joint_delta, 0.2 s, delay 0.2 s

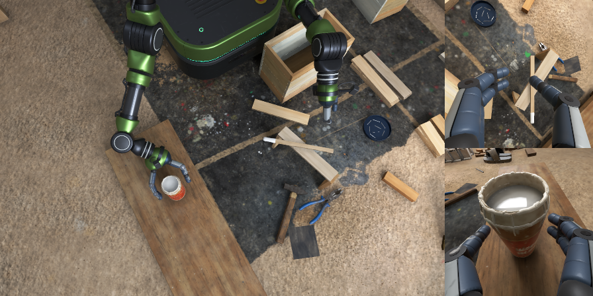R joints 50 21 45 69 -82 -2, 582 -520 140, 87 -4 -50, -5 -100 0, 96, tips 0 -57 145, 12 56 147, -12 56 146. L joints -19 20 88 8 -56 142, 683 37 294, 37 15 -91, 65 -75 14, 33, tips 0 26 145, 12 -24 147, -12 -24 147. Torso joints 16. Camera 847 -480 1233, -26 16 -95, 53 85 0

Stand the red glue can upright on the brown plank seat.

R520458577490470526499t500501500i500500500m500499500 L500500500500500500501t500500500i500500500m500500500
